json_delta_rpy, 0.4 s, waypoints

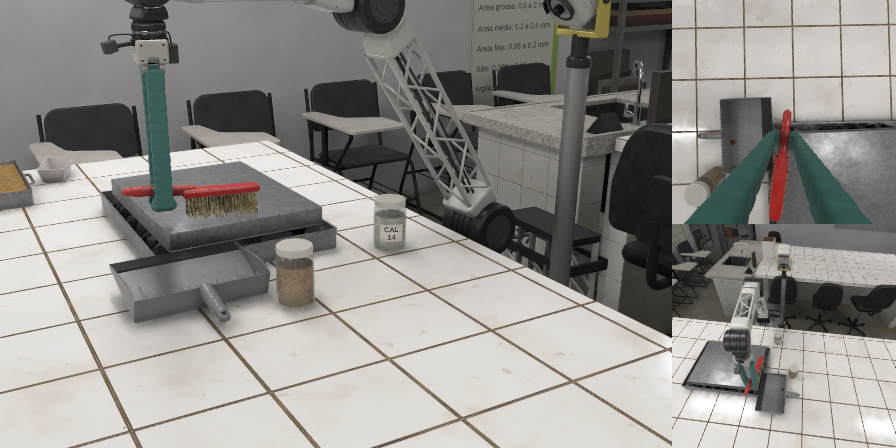R 942 157 161, 1 0 -100, -9 -100 0, 16. Camera 1247 1643 609, -40 -86 -33, -91 42 -1

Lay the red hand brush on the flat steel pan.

{"arm": {"position": {"x": -69.2, "y": -57.2, "z": -3.1}, "rotation": {"roll": 0.0, "pitch": 1.4, "yaw": 7.4}, "grip": 0.00}}
